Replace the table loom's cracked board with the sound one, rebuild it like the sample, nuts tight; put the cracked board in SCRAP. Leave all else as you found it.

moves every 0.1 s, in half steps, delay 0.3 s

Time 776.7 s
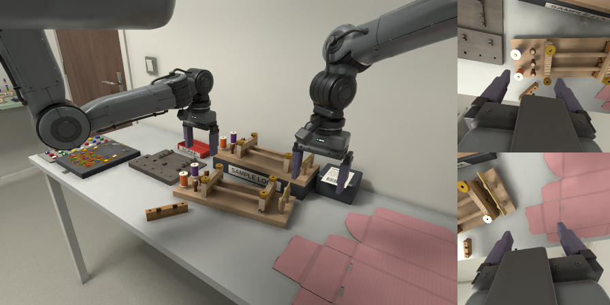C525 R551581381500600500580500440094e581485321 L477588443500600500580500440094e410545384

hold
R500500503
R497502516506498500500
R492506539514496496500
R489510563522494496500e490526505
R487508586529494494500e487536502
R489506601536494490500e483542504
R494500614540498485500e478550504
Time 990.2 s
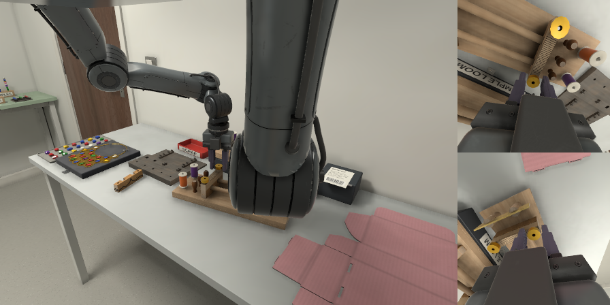C525 R524607405500600500447500415033e511538317 L491607448500600500401500514033e420523427

R501500501499392501500 L501500499500392500500
R499500501501392501500e522496517 L500500500500392500500
R500500500500392500500 L501500501501392501500
R501500499500392500500 L500500500501392501500
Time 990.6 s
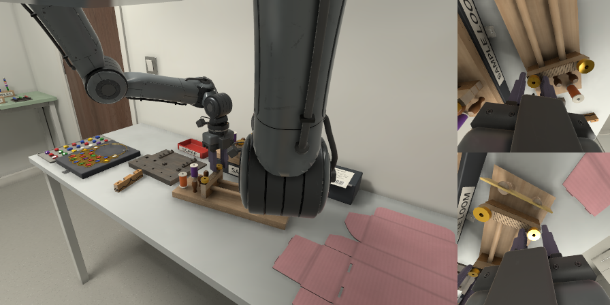C525 R524607405501600500528500404033e514538317 L491607448500600500424500435033e421529418

R499500499499390501500 L500500500500390500500
R499500499499390501500 L499500499500390500500
R500500503500392500500 L500500500503392500500
R501500501500392500500 L501500501503392500500
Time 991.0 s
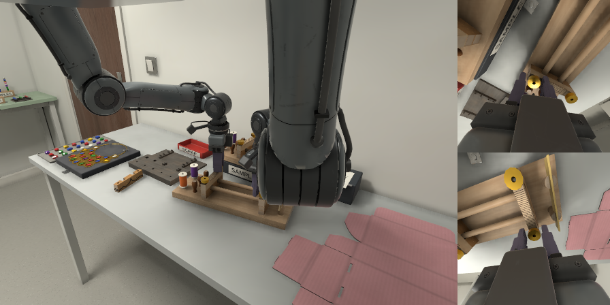C525 R524607405501600501590500457033e520537321 L491607448500600500497500400033e422534406

R500500500500392500500e555478531 L500500500500392500500
R500500500500392500500 L500500500500392500500
R503500500499392499500 L501500501503392500500
R500500500499392501500 L500500500501392501500
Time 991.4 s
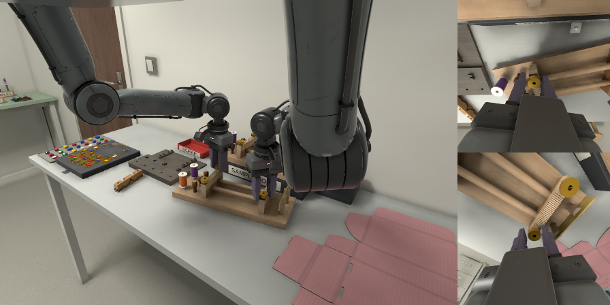C525 R524607405500600500592500539033e529534326 L491607447500600500573500431033e422536397

R499500501499392501500 L500500500500392500500
R500500500500392500500 L501500501501392499500
R499500499500390500500 L500500500501392501500
R500500500500390500500 L499500499500392500500
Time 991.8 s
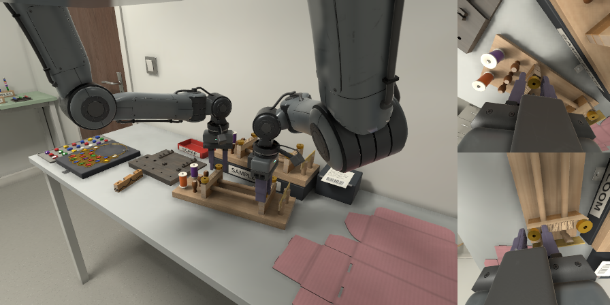C525 R524607405500600500533500594033e541528332 L491607448500600500600500508033e422537391

R501498501500392500500e526476519 L501498501500392500500
R500498500499392501500 L499500501501390501500
R497500500499390501500 L500500500501390501500
R500500500500390500500 L500500500500392500500
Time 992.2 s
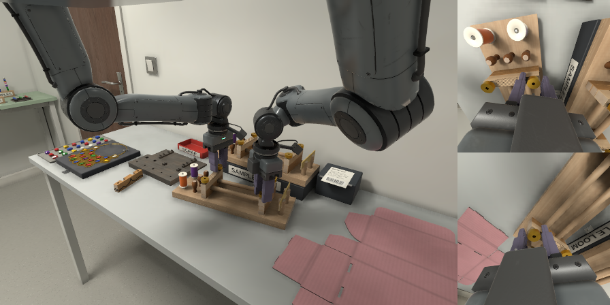C525 R524607405500600500452500588033e550522337 L491607447500600500561500579033e425537388

R500500500500392500500 L500500500500392500500
R501500501500400500500 L500500500501400501500e525494499
R501500501501438501500 L500500500501438501500
R500500500501478501500
